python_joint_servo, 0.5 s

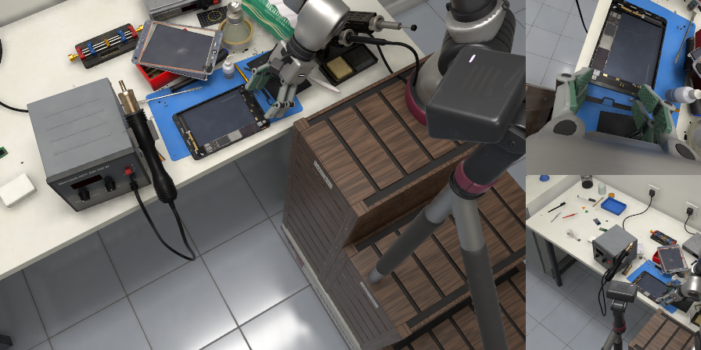R joints -40 26 138 107 26 26, 476 266 839, 1 56 -83, 100 0 1, 77. Camera -67 586 1821, 35 -20 -91, -50 -87 0
arm.servo_j([-0.706, 0.456, 2.416, 1.876, 0.456, 0.462])
arm.gripper.move(0.077)

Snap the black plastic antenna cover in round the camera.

arm.servo_j([-0.774, 0.476, 2.305, 1.783, 0.404, 0.668])
arm.gripper.move(0.071)
